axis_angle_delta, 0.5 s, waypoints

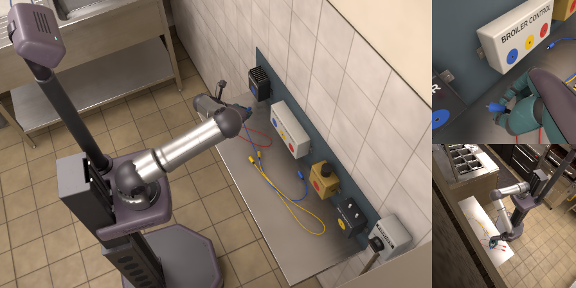R 553 333 116, 54 46 -70, 59 -81 -7, 4, tips 15 32 124, 16 58 126, 6 45 63, -10 43 55, -22 42 50. Base. Camera 240 -713 1541, 8 54 -84, 96 -27 -9

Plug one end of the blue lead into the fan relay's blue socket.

position: -0.7 9.1 0.7; rotation: 0.04 0.07 -1.00 18.1; gripper: 0.0; thumb: 0.3 1.2 -0.3; index: 0.2 -1.2 -0.4; middle: 0.0 0.0 0.0; ring: 0.0 0.0 0.1; little: 0.0 0.0 0.0
base: 0.0 0.0 0.0
